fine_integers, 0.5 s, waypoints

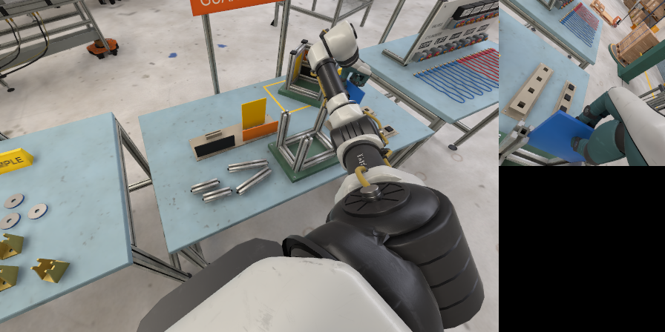R 386 -723 317, -4 -5 -100, -26 -96 6, 1, tips 14 36 124, 24 51 126, 5 53 125, -10 44 56, -21 39 53. Base. Head -35 55. Camera 51 -48 766, 47 -33 -82, -57 -82 0
38576,-72290,31716,30590,-4143,-583,114,1426,3601,12395,2399,5103,12567,548,5326,12473,-1001,4355,5586,-2094,3879,5349,0,0,0,-6093,9587

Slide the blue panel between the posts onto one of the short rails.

38580,-72322,24930,30585,-4145,-585,0,1725,5485,11698,2106,4093,12153,523,4633,12108,-1013,4370,5547,-2039,3870,5366,-7,2,-6,-6083,9586
